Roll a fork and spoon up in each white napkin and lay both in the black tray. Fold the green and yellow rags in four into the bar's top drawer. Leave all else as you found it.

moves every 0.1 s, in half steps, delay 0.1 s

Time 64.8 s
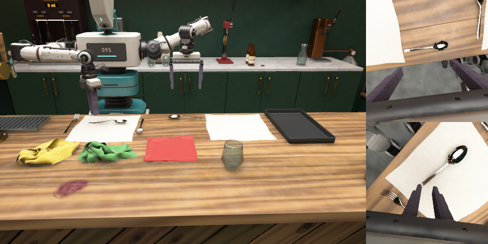C524 R395624551500600500566500425028e321553558 L506600577500600500400500497128e531531648

R450498490500466500503
R450498490500466500500
R452498492500466500500
R454498492500466500500e461496519
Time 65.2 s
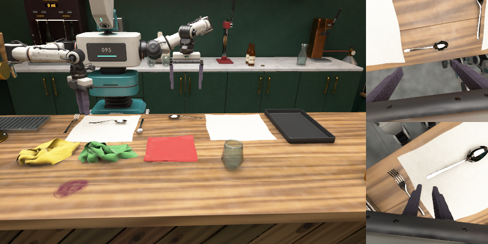C524 R384623549500600500584500445028e311555561 L506600577500600500400500497128e531531648

R456500492500466502500
R460500493500466502500
R466500493500466500500
R470498493500466500500
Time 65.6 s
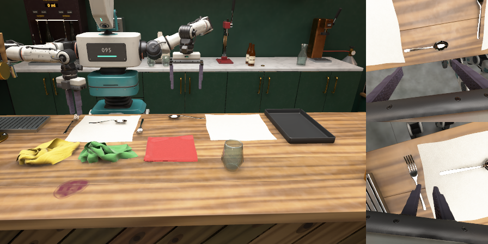C524 R374623547500600500595500469031e302555565 L506600577500600500400500497128e531531648

R474500495500468500500
R480506495500472500500
R486512498500476502500
R488518498500480502500
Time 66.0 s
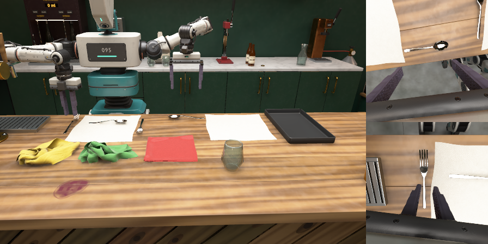C524 R369624546500600500600500492031e298556568 L506600577500600500400500497128e531531648

R490522498500482500500
R494514498
R498504500500496500500
R500500500
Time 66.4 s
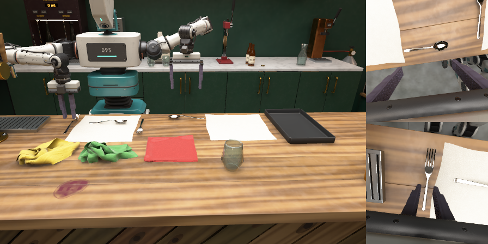C524 R367627545500600500600500502031e296558569 L506600577500600500400500497128e531531648

hold
R500502498
R500512498
R500522498500500500497
R500524498
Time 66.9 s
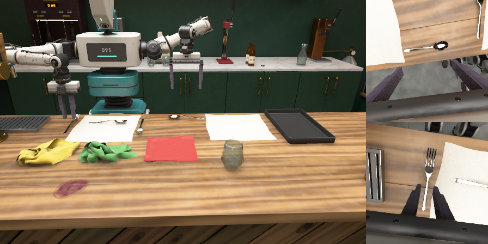C524 R367628545500600500600500503031e296558569 L506600577500600500400500497128e531531648

R498524498
R498526498500498500500e500508500
R500524498e498506500
R500514498e500502500
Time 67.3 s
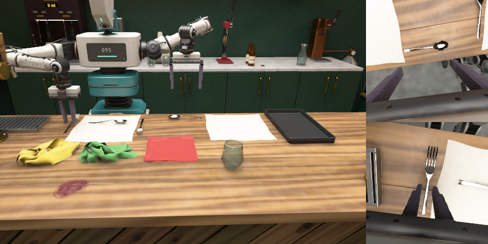C524 R367634545500600500600500504028e296561569 L506600577500600500400500497128e531531648

R500506498
hold
hold
hold
hold
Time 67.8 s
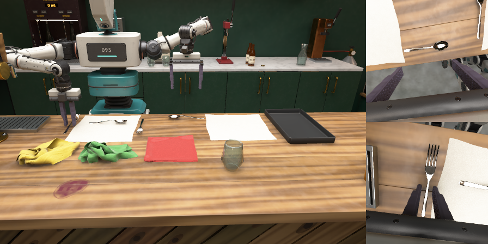C524 R367636544500600500600500504028e297561568 L506600577500600500400500497128e531531648

R500498500500500500472
hold
R500500500
hold
hold
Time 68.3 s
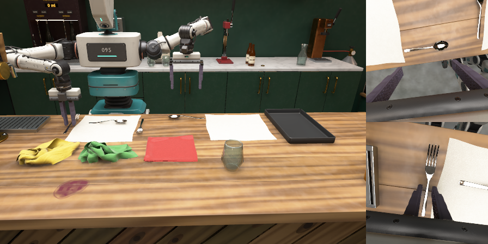C524 R367636544500600500600500504013e297561568 L506600577500600500400500497128e531531648

hold
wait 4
R502474500500506500500
R506448502500512500500
R508448504500512500500
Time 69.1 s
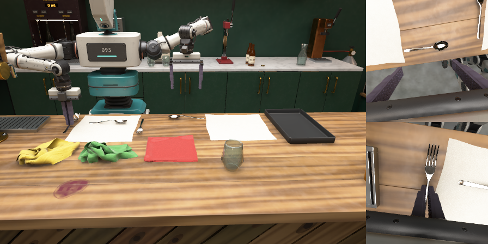C524 R368634544500600500600500502007e297560568 L506600577500600500400500497128e531531648

R510460504500514500500
R512478504502522500500
R516490503502530500500
R520496503500534500500
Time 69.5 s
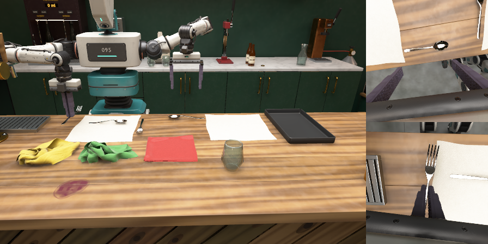C524 R370625545500600500599500489007e298557568 L506600577500600500400500497128e531531648

R522496505500534500500
R526498507500534500500e520492489
R530498505500534500500e520488489
R532498505500534500500
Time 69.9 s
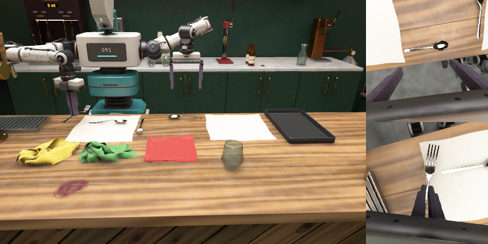C524 R375624546500600500593500463007e302556565 L506600577500600500400500497128e531530648

R534498507500534500500
R536498507500534500500
R538496505500534498500
R540498505500534498500
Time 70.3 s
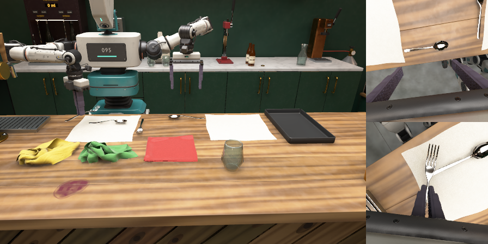C524 R382624548500600500580500440007e309554562 L506600577500600500400500497128e531531648

R540498507500534500500
R538498507500534500500
R538498505500534500500
R536500505500534500500
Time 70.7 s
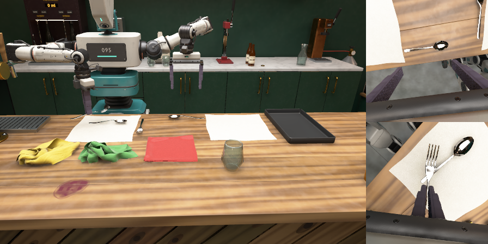C524 R391623549500600500562500421007e316554559 L506600577500600500400500497128e531531648

R536500507500534500500e534492491
R534500507500534498500e532492493
R532498505500534498500e530492495
R528500505500534500500
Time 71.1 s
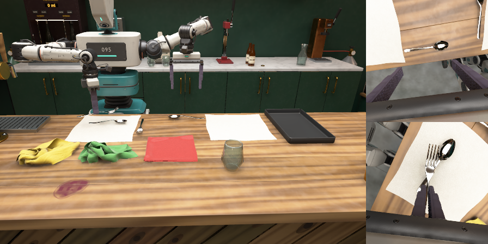C524 R399623550500600500539500408007e324552557 L506600577500600500400500497128e531530648

R526500505500532500500
R524502505500526500500
R522506505500520500500
R520514505500516500500
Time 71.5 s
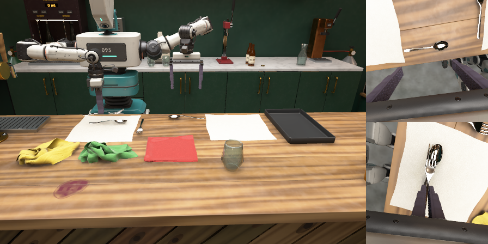C524 R405623552500600500516500401007e330552556 L506600577500600500400500497128e531531648

R518518505500516500500
R516520505500516500500
R516520503500514498500
R510512500500508498500
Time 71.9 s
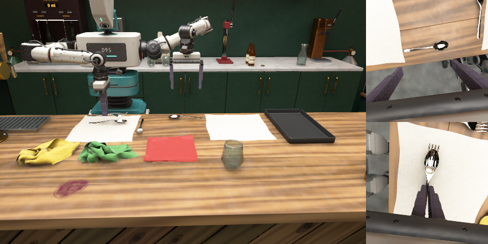C524 R409627553500600500503500400007e334553556 L506600577500600500400500497128e531531648

hold
hold
R500504502500502500500
R500510504
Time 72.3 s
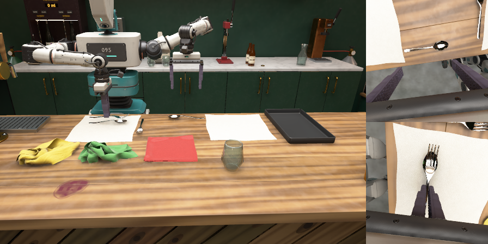C524 R410628553501600500499500400007e335554556 L506600577500600500400500497128e531531648

R500512506500502502500
R502512506
R502512504498504500500
R500510504
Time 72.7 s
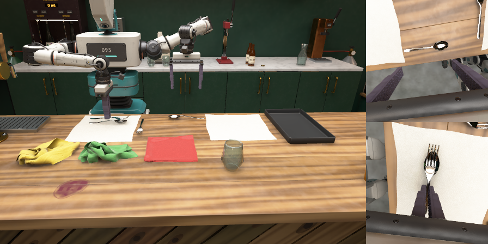C524 R410631554500600500497500400007e336556555 L506600577500600500400500497128e531531648

hold
R500502502
hold
hold
R500498500500500502515
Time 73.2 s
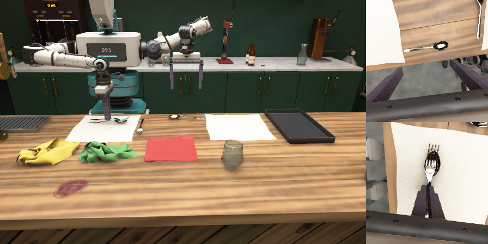C524 R410632554500600500496500400007e335556555 L506600577500600500400500497128e531531648

hold
R502500500
hold
hold
